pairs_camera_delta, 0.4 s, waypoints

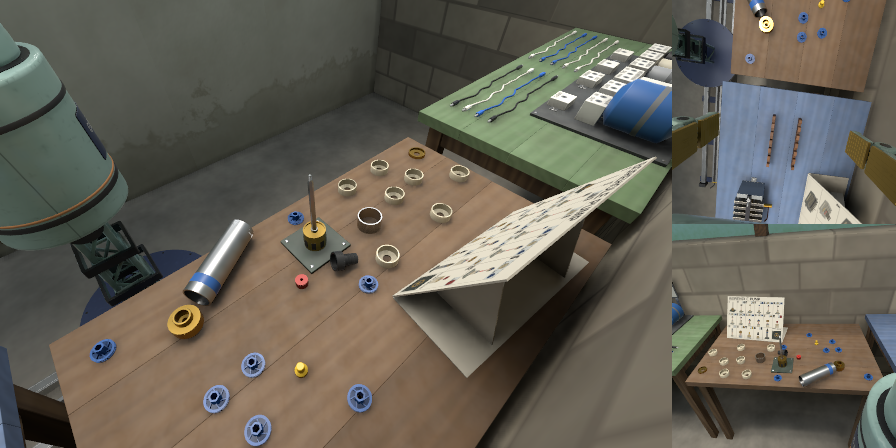R -427 78 62, 0 67 74, 67 55 -50, 176. Camera 584, 0 -67 -74

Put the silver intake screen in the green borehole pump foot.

position x=+17 y=-18 z=+7 rotation rx=+0.0 ry=+1.0 rz=+1.1 grip=-40
